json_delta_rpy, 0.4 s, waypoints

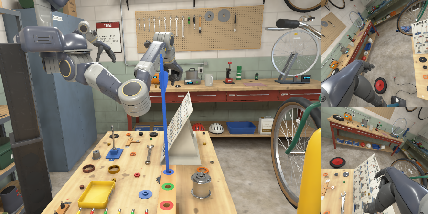R 474 -257 1221, -8 25 -97, 95 31 0, 57, tips 15 -3 124, 16 95 125, 6 43 75, -10 40 66, -21 39 60. L 417 330 1316, 0 0 -100, -100 0 0, 96, tips 15 12 123, 21 -106 124, 4 -106 125, -13 -107 122, -28 -104 102. Base. Camera -156 -1100 1393, 55 79 -26, 82 -58 -3

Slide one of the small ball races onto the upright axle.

{"right": {"position": {"x": -35.3, "y": 21.8, "z": -80.0}, "rotation": {"roll": 1.2, "pitch": 0.7, "yaw": 15.3}, "grip": 0.30, "thumb": {"thumb_x": 0.6, "thumb_y": 19.7, "thumb_z": -17.2}, "index": {"index_x": 0.8, "index_y": -20.6, "index_z": -17.5}, "middle": {"middle_x": 0.0, "middle_y": 0.0, "middle_z": -0.1}, "ring": {"ring_x": -0.2, "ring_y": 0.4, "ring_z": 0.2}, "little": {"little_x": 0.5, "little_y": -0.4, "little_z": 0.1}}, "left": {"position": {"x": -0.6, "y": -0.2, "z": 0.2}, "rotation": {"roll": 0.0, "pitch": -0.1, "yaw": 0.0}}, "base": {"forward": -0.2, "left": 0.1, "turn_left": 0.0}}
